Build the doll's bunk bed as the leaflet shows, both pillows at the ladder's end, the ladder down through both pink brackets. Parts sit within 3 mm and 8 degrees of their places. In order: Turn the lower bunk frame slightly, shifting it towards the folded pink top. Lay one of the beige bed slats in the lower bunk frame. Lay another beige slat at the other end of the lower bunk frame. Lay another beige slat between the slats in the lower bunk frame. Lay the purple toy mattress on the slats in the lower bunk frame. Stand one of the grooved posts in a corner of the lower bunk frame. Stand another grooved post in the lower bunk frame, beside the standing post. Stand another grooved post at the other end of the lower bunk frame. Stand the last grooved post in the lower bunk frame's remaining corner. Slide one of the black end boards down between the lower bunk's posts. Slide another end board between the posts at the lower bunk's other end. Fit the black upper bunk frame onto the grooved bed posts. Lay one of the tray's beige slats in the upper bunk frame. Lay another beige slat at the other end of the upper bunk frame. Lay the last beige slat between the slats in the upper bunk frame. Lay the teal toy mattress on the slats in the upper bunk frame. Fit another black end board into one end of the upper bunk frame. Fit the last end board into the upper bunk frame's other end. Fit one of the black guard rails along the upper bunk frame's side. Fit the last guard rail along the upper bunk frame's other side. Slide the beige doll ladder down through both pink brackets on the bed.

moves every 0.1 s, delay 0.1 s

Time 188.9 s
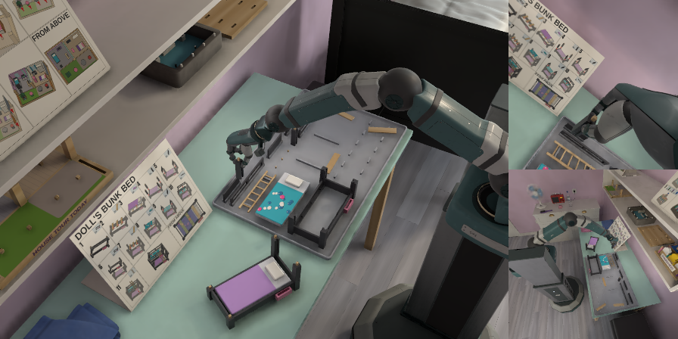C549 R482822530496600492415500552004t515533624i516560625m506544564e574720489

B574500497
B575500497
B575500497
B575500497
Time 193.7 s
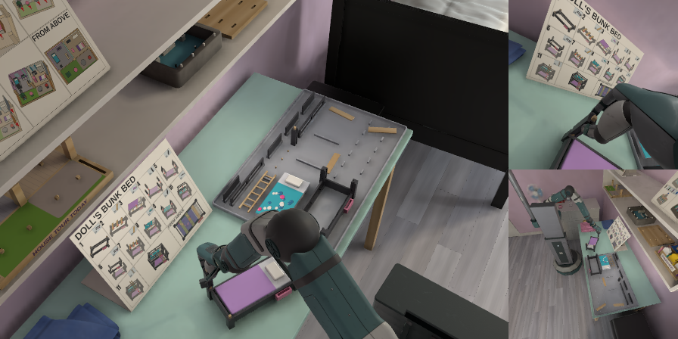C549 R465845456492600497449498586005t515533623i516560625m506545563e515718398

hold
hold
hold
hold
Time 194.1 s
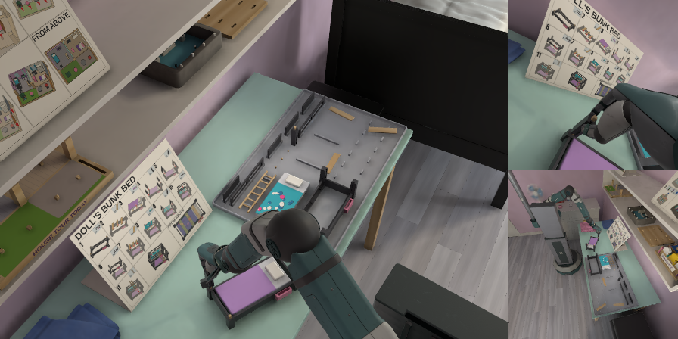C549 R466845456492600497450498586005t515533623i516560625m506545563e515718398

R501500500
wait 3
R499503500501500500500
R499505499502499501500
R500506499
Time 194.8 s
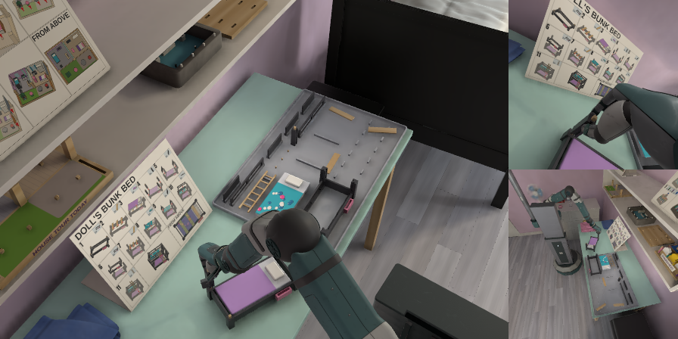C549 R466846456491600498449498586005t515533623i516560625m506545563e515719398

R500505500
R500505500
R500506500
R500507500
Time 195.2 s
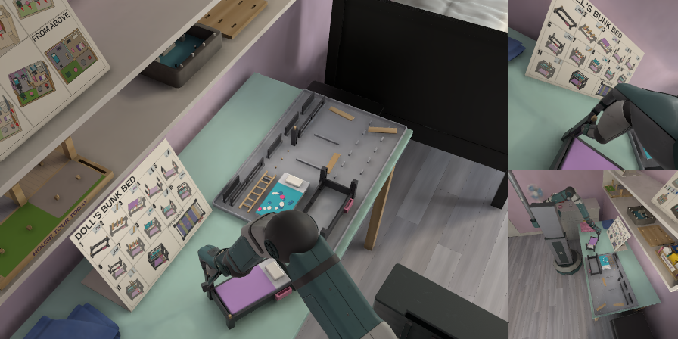C549 R465848456491600499449497586005t515533623i516560625m506545563e514721399

R500506500
R500503500
hold
hold
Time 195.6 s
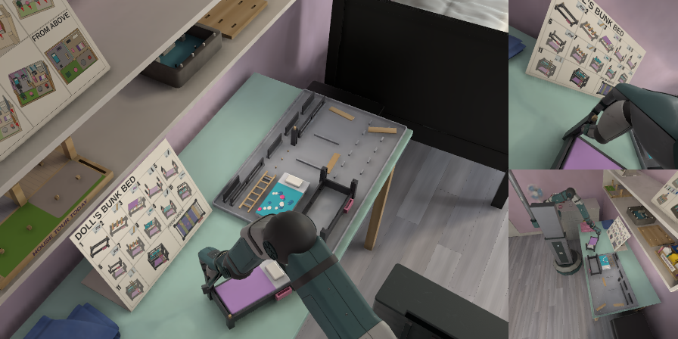C549 R465850456491600499449496586005t515533623i516560625m506545563e514722399

R500502500t501507498i501493498
Rt500501500i500500501
Rt500498500i500502500
Rt500496500i500504500
Rt500493500i500507499m500500502
